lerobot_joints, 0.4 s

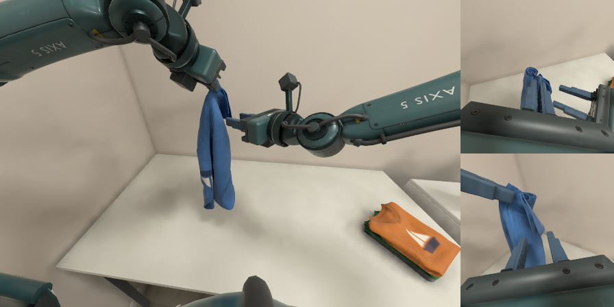R joints 138 23 -133 121 -11 -31 -37, 497 47 1281, 66 73 -18, 74 -67 0, 37. L joints 122 43 -85 114 -105 76 47, 502 108 1360, 79 -20 -57, -38 -90 -21, 4. Torso joints 494. Base. Head 8 35. Camera 117 13 1440, 81 11 -57, 14 -99 0
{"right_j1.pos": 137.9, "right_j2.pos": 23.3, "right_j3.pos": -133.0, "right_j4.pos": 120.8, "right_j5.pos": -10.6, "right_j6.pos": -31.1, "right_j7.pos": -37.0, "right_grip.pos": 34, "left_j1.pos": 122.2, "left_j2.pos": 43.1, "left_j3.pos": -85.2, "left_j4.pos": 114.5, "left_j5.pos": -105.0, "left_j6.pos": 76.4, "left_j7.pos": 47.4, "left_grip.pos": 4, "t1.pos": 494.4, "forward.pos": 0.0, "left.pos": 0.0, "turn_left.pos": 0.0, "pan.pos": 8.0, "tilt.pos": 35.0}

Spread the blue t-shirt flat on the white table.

{"right_j1.pos": 137.3, "right_j2.pos": 22.4, "right_j3.pos": -132.7, "right_j4.pos": 119.7, "right_j5.pos": -10.6, "right_j6.pos": -31.2, "right_j7.pos": -37.0, "right_grip.pos": 34, "left_j1.pos": 122.2, "left_j2.pos": 43.1, "left_j3.pos": -85.2, "left_j4.pos": 114.5, "left_j5.pos": -105.1, "left_j6.pos": 76.4, "left_j7.pos": 47.5, "left_grip.pos": 1, "t1.pos": 494.5, "forward.pos": 0.0, "left.pos": -0.1, "turn_left.pos": 0.0, "pan.pos": 8.0, "tilt.pos": 35.1}
